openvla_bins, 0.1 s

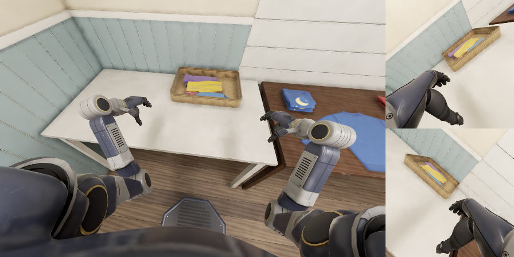R 329 2 572, -6 43 90, -5 -90 42, 90, tips 15 -6 124, 21 99 125, 4 99 125, -12 100 122, -27 98 106. L -233 -71 624, 12 44 89, -26 88 -40, 90, tips 15 6 124, 21 -99 126, 4 -99 126, -13 -100 122, -28 -100 105. Base. Head 8 55. Camera 663, 0 -58 -82

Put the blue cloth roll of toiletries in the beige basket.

128 127 129 128 128 128 239 128 128 128 128 128 128 128 128 128 128 128 128 128 128 128 128 127 129 128 128 128 238 128 128 128 128 128 128 128 128 128 128 128 128 128 128 128 129 128 128 128 128
